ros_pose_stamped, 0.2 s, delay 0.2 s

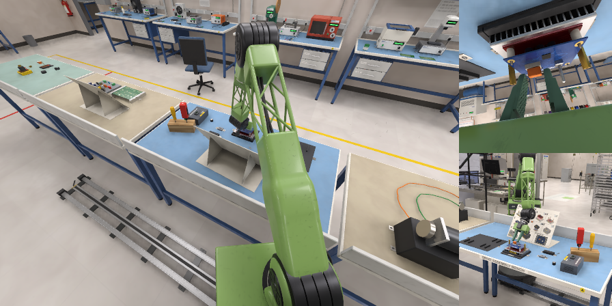R 968 -17 75, 60 -37 -71, 53 85 0, 31. Base. Camera 20 189 852, 67 -5 -74, -8 -100 0
pose: {position: {x: 0.9675, y: -0.0170, z: 0.0754}, orientation: {x: 0.256, y: 0.889, z: -0.104, w: 0.365}}
gripper: {position: 0.0307}
base: {forward: 0.0000, left: 0.0000, turn_left: 0.000}

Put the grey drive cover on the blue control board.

pose: {position: {x: 0.9666, y: -0.0170, z: 0.0822}, orientation: {x: 0.256, y: 0.889, z: -0.104, w: 0.364}}
base: {forward: 0.0000, left: -0.0001, turn_left: 0.000}
